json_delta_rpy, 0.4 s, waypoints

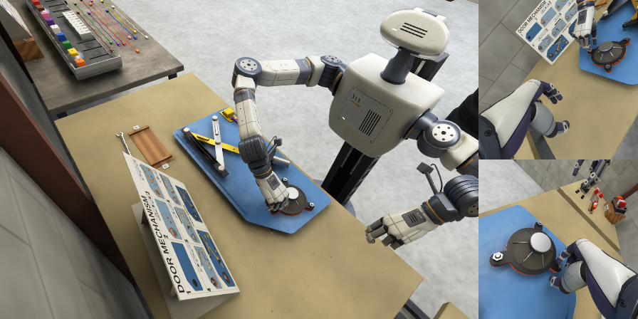R 539 13 58, 0 0 -100, -13 99 0, 16, tips 15 26 124, 15 72 126, 6 44 74, -10 40 66, -21 39 59. L 421 299 162, 0 -1 -100, -91 42 0, 47, tips 15 -16 124, 24 -78 125, 6 -78 125, -10 -41 66, -21 -39 60. Base. Camera 943 269 826, -43 -47 -77, -79 62 6

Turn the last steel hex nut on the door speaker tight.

{"right": {"position": {"x": 19.9, "y": -7.2, "z": -0.8}, "rotation": {"roll": -0.1, "pitch": 0.0, "yaw": -1.0}, "grip": 0.18, "thumb": {"thumb_x": 0.4, "thumb_y": -0.9, "thumb_z": 0.2}, "index": {"index_x": -0.8, "index_y": -0.4, "index_z": -0.2}, "middle": {"middle_x": -0.2, "middle_y": -0.6, "middle_z": -1.7}, "ring": {"ring_x": 0.0, "ring_y": 0.0, "ring_z": -0.5}, "little": {"little_x": 0.4, "little_y": 0.0, "little_z": 0.2}}, "left": {"position": {"x": 0.5, "y": -0.1, "z": -0.2}, "thumb": {"thumb_x": 0.1, "thumb_y": -0.1, "thumb_z": 0.0}, "index": {"index_x": 0.0, "index_y": 0.1, "index_z": 0.0}, "middle": {"middle_x": 0.0, "middle_y": 0.1, "middle_z": 0.0}, "ring": {"ring_x": 0.0, "ring_y": -0.1, "ring_z": 0.0}, "little": {"little_x": 0.2, "little_y": 0.1, "little_z": 0.0}}, "base": {"forward": 0.0, "left": -0.2, "turn_left": -0.1}}
